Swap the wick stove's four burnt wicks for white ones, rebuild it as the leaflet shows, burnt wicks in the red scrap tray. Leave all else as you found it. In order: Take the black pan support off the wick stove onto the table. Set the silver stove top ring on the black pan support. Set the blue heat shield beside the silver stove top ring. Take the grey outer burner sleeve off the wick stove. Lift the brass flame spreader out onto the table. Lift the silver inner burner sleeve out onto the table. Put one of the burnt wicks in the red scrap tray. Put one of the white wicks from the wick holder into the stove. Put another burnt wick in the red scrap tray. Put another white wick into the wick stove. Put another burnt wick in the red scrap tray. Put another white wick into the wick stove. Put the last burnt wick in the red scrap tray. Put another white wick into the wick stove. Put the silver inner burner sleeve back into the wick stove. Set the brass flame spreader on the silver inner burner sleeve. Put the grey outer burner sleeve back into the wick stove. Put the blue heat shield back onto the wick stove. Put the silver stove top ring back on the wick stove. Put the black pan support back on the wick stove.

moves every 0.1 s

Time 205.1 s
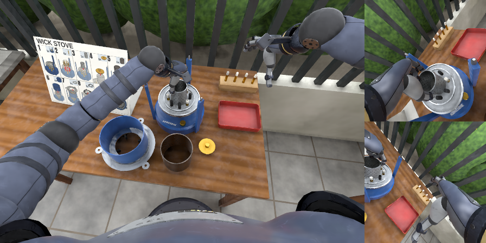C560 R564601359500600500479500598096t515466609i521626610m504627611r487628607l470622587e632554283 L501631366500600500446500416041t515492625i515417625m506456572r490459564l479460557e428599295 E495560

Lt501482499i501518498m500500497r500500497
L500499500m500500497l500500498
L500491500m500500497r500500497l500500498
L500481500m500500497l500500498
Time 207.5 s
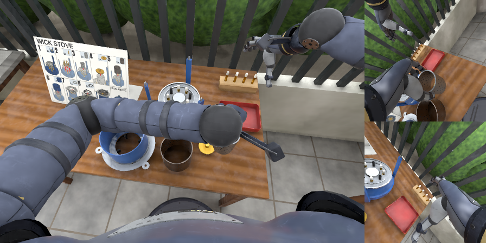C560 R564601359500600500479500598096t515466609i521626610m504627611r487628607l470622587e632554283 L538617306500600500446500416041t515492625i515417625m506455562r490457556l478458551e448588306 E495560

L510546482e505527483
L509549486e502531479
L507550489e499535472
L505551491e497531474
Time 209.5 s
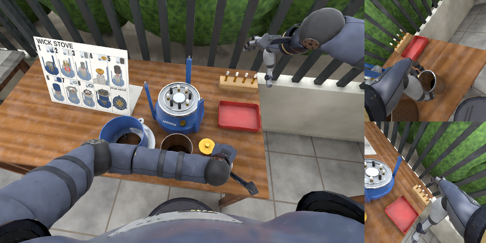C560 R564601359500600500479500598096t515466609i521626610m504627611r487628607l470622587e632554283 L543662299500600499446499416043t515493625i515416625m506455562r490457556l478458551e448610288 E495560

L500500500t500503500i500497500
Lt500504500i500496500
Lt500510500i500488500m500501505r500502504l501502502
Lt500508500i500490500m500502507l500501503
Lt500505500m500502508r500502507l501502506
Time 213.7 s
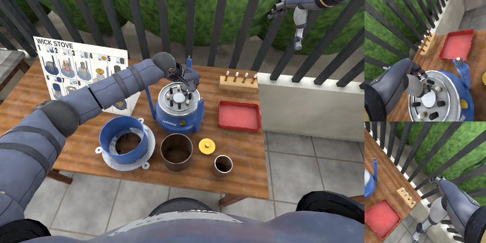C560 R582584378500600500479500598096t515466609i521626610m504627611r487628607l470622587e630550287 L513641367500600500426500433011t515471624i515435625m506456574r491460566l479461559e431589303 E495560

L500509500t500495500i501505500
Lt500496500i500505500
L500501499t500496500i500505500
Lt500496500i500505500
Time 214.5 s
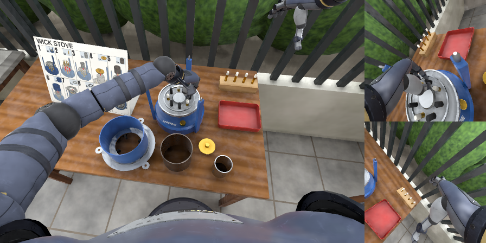C560 R582584378500600500479500598096t515466609i521626610m504627611r487628607l470622587e630550287 L513644367500600500426500433001t515465624i516443625m506456573r490460565l479461558e431590303 E495560

Lt501488496i502511496m500500497r500500497
L499498500m500500497r500500497l501499498
L500491500m500500497l501499498
L500480500t501489497m500500497r500500497l501499498
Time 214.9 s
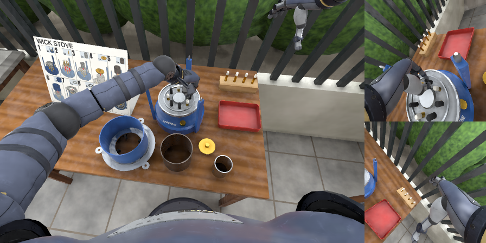C560 R582584378500600500479500598096t515466609i521626610m504627611r487628607l470622587e630550287 L513643367500600500426500433000t515465624i516443625m506456569r490460561l479460555e431590303 E495560

L500467500m500500497r500499497l500500498
L500458500
L502459500499498499500m500500497r500499498l500500498
L506467498499496498500
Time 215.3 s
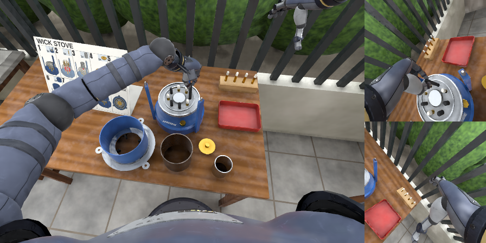C560 R582584378500600500479500598096t515466609i521626610m504627611r487628607l470622587e630550287 L513627367501600500427501432000t515465624i516443625m506456566r490459558l479460553e429584306 E495560

L518481495498491495500m500500497r500499498l500499498
L529494492497487492500e515505501
L535505490496486491500e520511499
L536509490496485491500m500499499r500498499e523515496
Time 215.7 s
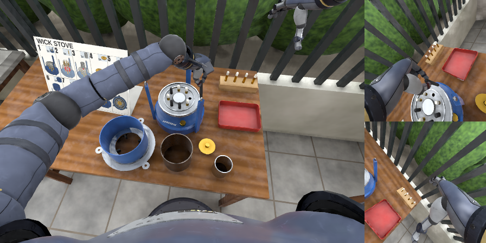C560 R582584378500600500479500598096t515466609i521626610m504627611r487628607l470622587e630550287 L522622364510599497437504422000t515465624i516443625m506456564r490459556l478459551e434585306 E495560

L535512490496484491500e525518493
L534512490497484491500e525518492
L534514490497485490500
L534515490497485490500e525514492
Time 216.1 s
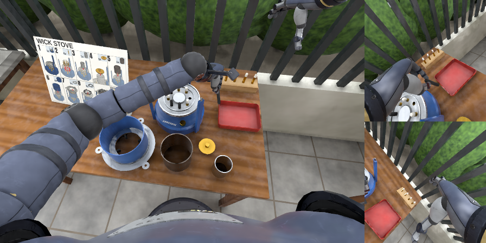C560 R582584378500600500479500598096t515466609i521626610m504627611r487628607l470622587e630550287 L540628360526596495460506409001t515465624i516443625m507455563r490457556l478459551e445593303 E495560

L533516490496484491500e523506495
L532518490496484491500e523501498
L531521491497484491500e523501497
L529523491497484490500e524502496
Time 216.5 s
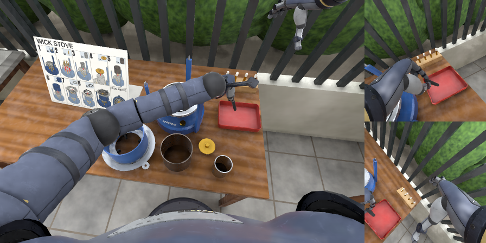C560 R582584378500600500479500598096t515466609i521626610m504627611r487628607l470622587e629550287 L554636356540592498483505402001t515465624i516443625m507455563r490457556l478459551e455595301 E495560

L525527492497485490500e523503494
L520529493497485491500e521504493
L512526495497488493500e516507491
L505519498498492495500
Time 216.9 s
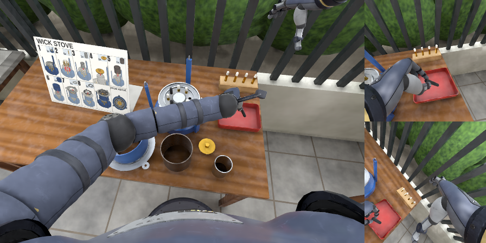C560 R582584378500600500479500598096t515466609i521626610m504627611r487628607l470622587e629550287 L563647353551586503504501400001t515465624i516443625m507455563r490457556l478459551e464597298 E495560

L501510500499495497500
L500503499
hold
hold
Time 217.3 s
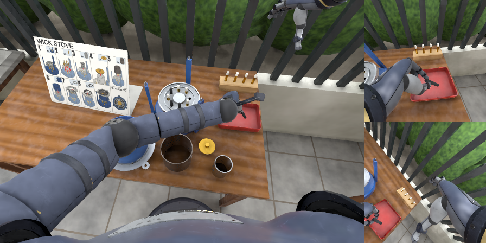C560 R582584378500600500479500598096t515466609i521626610m504627611r487628607l470622587e630550287 L564650353553585504508500400001t515465624i516443625m507455563r490457556l478459551e466598296 E495560

hold
L500508501
L500516502
L501521502
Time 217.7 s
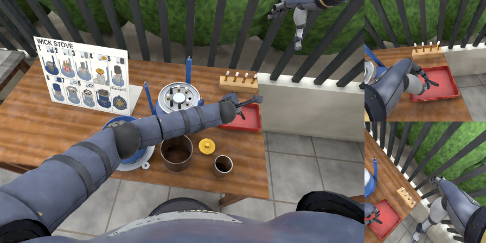C560 R582584378500600500479500598096t515466609i521626610m504627611r487628607l470622587e630550287 L564655354553585504508500400001t515465624i516443625m507455563r490457556l478459551e467599295 E495560

L500522503e508500498
L494521501e501500500
L487518500
L483517499
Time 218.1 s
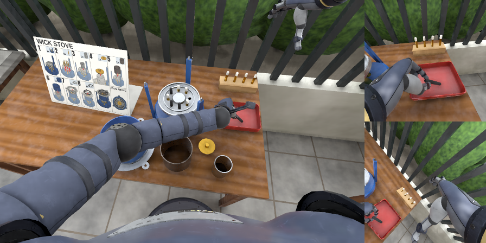C560 R582584378500600500479500598096t515466609i521626610m504627611r487628607l470622587e629550287 L560663354553585504508500400001t515465624i516443625m507455563r490457556l478459551e467600294 E495560

L485516499
L488515499
L493511499t502491497i501508497
L496507500t500497499i500503499
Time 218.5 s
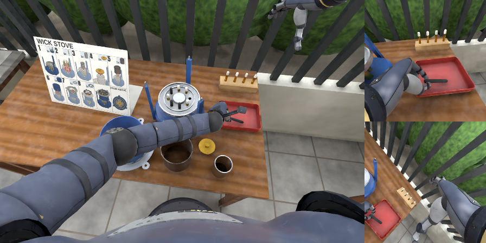C560 R582584378500600500479500598096t515466609i521626610m504627611r487628607l470622587e629550287 L556669354553585504508500400001t515465624i516443625m507455563r490457556l478459551e464603293 E495560

Lt500501500i500499500
Lt500502500i500498500
Lt500503500i500497500
Lt500504500i499496500
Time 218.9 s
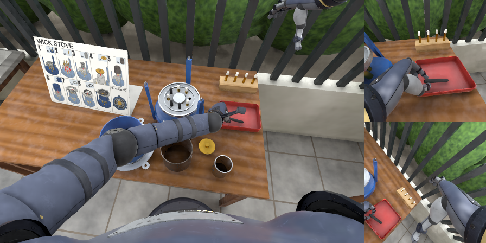C560 R582584378500600500479500598096t515466609i521626610m504627611r487628607l470622587e630550287 L556669354553585504508500400005t515468624i516440625m507455563r490457556l478459551e464603292 E495560

Lt500505500i499494500m500502503r500502504l500500503
Lm500503505l500501503
Lm500500506r500502507l501502506
Lm500500504r500500504l500501503
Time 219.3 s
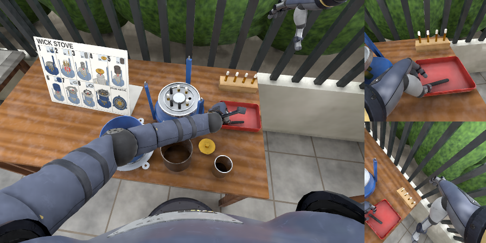C560 R582584378500600500479500598096t515466609i521626610m504627611r487628607l470622587e630550287 L556669354553585504508500400011t515472624i515435625m507457568r490459561l479460556e464603292 E495560

Lm500500503r500500504l500500503
Rt501502502i499498503m500493503r500498501 Lm500500502l500500502
Rt503508507i497491508m500462505r500481507l500495505 Lm500500502r500500502
Rt499515511i495485511m501429488r500434500l503462519 Lm500500502r500500502
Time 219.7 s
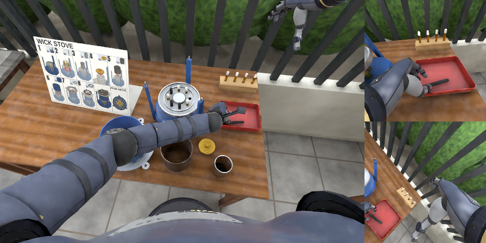C560 R582584378500600500479500598096t516471613i519622615m504605616r487617611l470619591e630550287 L556669354553585504508500400012t515472624i515434625m507457571r490459564l478460558e464603292 E495560

Rt500518511i495485509m502429469r502420475l507427504 Lm500500502l500500501
Rt501514508i497486507m502455463r503437456l508425471 Lm500500502r500501501
Rt503508504r503473462l506454455 Lm500500502
Rt501504501m501496490l502487467
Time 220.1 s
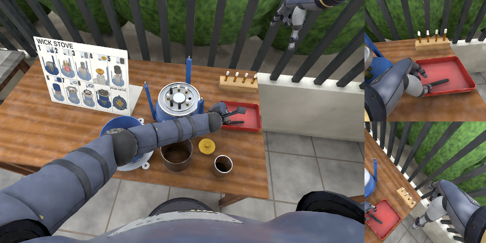C560 R582584378500600500479500598074t517487623i515606623m506545579r490541572l479539567e630550287 L556669354553585504508500400011t515472624i515434625m507457573r490460566l478460559e464603292 E495560

Rt498501501m500498494r500499495l501499491 Lm499499502l501501501
Rr500500498l501500498
Rm500499497r500500498l501500498
Rr500500498l500501497
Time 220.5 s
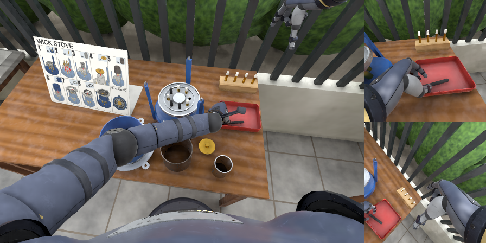C560 R582584378500600500479500598072t515488622i515605624m506544575r490540569l479538561e630550287 L556669354553585504508500400012t515472624i515434625m506457574r490460566l479461560e464603292 E495560

R500499502t500511502i500486502r500500497 L500494499
R500496505500501500500t500516502i500483502 L500484499
R500500510i500484501r500500498 L499470501500500501500
R499510517500501500500i500489500 L499458501500500502500e487485517
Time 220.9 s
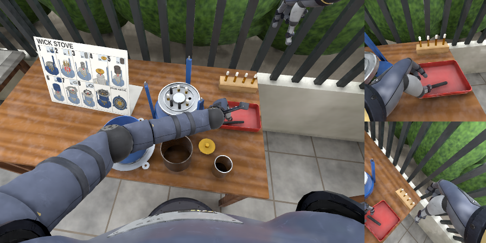C560 R582584381500600500480500598048t515503627i515588626m506544575r490540567l479539560e628550289 L556660354552585504509500400012t515472624i515434625m506456574r490460566l479461560e461602294 E495560

R499522522500501500500i499489500 L497450500499500504500e486480520
R500529526500502500500t500501498i500489500 L494449500499501505500e487478519
R501533526500503500500t500507499i500489500 L489450500499501506500e486478517
R501534525t500510500i500488500 L484451499499500506500e484476517
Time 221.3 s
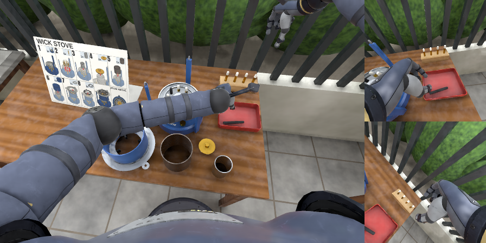C560 R583597392500600499483501598037t515508624i515575626m506544575r490540566l479539560e623553296 L552639353546589504508500400012t515472624i515434625m506456574r490460566l479461560e455593302 E495560

R500535523501502500500t500511500i500492500 L477455499499500506500e480473518
R500536522501502500500t500511500i500494500 L473459499500500506500e477473516
R500538520501502500500t500510500i500496500 L468464499499500506500
R500538518501502499500t500510500 L463468499499501506500
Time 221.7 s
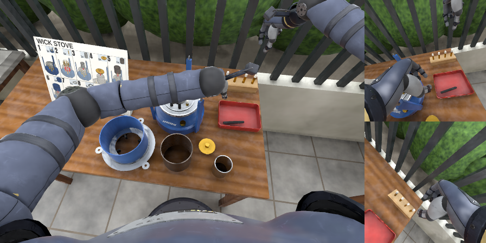C560 R583613401500600500485500599020t515521625i515567626m506544575r490540566l479539560e616559302 L540622353538592503509500400012t515472624i515434625m506456574r490460566l479461560e445583308 E495560

R500539515501503499500t500502500i500494499e484513512 L458473498499501506500
R499540512t501511497i502487496m500500497r500500498l500500498e484514511 L455477498499500506500
R500541509500502500500t500502500i500499500m500500499r500499500l500499500e484516508 L452481498499500506500
R500542507500502500500t500508499i500496499m500500499r500500499l500500499 L450485498499500506500
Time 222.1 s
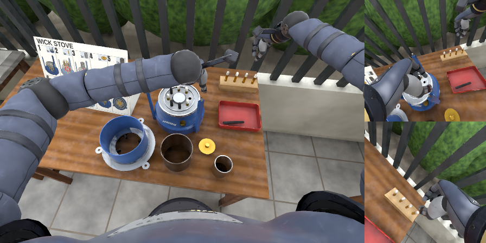C560 R583628406500600499488501599008t516529623i516558624m506544573r490540565l479539559e609566307 L523613352531595503508500400012t515472624i515434625m506456574r490460566l479461560e430577309 E495560

R500541506501502500500t499499501i498508502m500500502r500500501l500500501 L449489498499500506500e459486493
R500539504501502500500i499505501 L448492498499500506500e459486490
R500533502501502500500m500500501 L448494498499500506500e460488487
R500524501501502500500i500502500 L448496497499500506500e462490484
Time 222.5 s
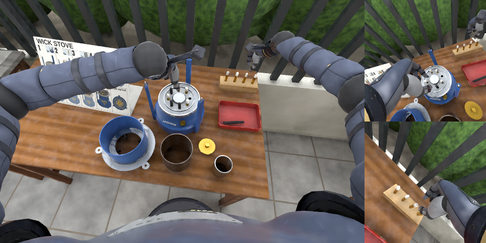C560 R583646408500600500491500600012t515528624i515565626m506544575r490540566l478539560e602573309 L498609351522597502509500400012t515472624i515434625m506456574r490460566l479461560e413571305 E495560

R500514500 L448498497499500506500e462490481
R500505500 L448498497499500506500e463489479
R500501500 L448499497499500506500
L448501497499500506500
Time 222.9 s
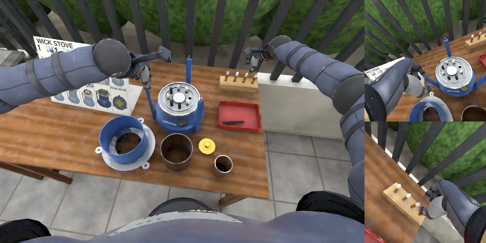C560 R583648408500600500492500600012t515528624i515565625m506544574r490540566l478539560e601575309 L475609350514599501509500400012t515472624i515434625m506456574r490460566l479461560e397567296 E495560

L449503498499500506500
L449505498499500506500
L451509498499500506500e473490472
L454514497500500506500
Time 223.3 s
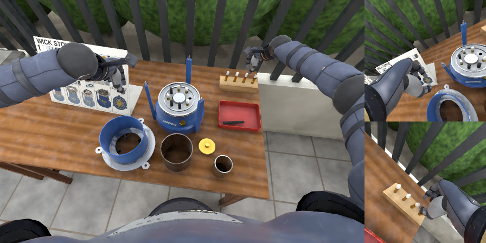C560 R583648408500600500492500600012t515528624i515565625m506544574r490540566l478539560e601575309 L453612349505600500509500400012t515472624i515434625m506456574r490460566l479461560e384564284 E495560

L464517498500500505500
L478519498499500504500
L490515500
L498508500500500501500
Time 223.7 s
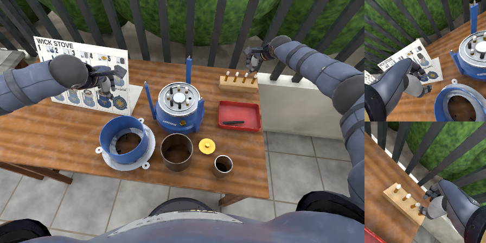C560 R583648408500600500492500600012t515528624i515565625m506544574r490540566l478539560e601575309 L444619349500600499508499400012t515472624i515434625m506456574r490460566l479461560e380565278 E495560

hold
hold
hold
hold
hold
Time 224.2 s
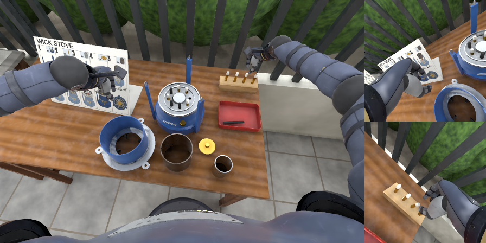C560 R583648408500600500492500600012t515528624i515565625m506544574r490540566l478539560e601575309 L445619349500600500508499400012t515472624i515434625m506456574r490460566l479461560e380565278 E495560

hold
R500507499
R500514498
R499517499
